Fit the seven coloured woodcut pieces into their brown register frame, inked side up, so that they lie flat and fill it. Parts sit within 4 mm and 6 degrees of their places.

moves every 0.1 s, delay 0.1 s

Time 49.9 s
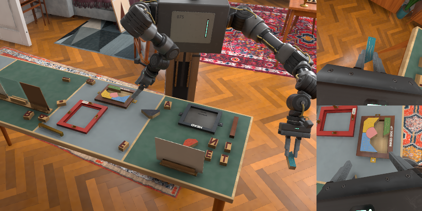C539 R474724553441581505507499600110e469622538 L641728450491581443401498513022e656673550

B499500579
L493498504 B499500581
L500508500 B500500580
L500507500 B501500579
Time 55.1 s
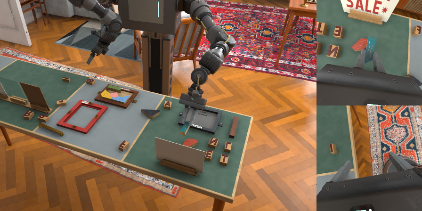C539 R403724640447582522538500592110e404622615 L527724488474581448411500545022e582673579

B501501425
B501501430
B501501432
B501501437
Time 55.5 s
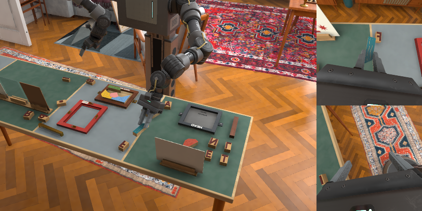C539 R392724662453582533558500581110e387622638 L479724486462581455423500564022e552673562

L501500500 B501501443
R500501500 B501501448
B501501454
L501501500 B500501461
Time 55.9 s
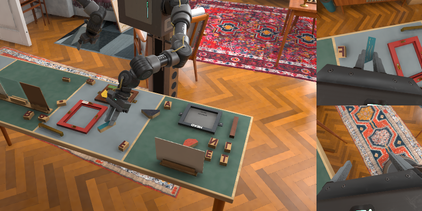C539 R386724679460582541571500570110e377622658 L443724492455581462435500576022e527673554

B500501468
L502501500 B501501474
R501500499 B501501482
B500501488
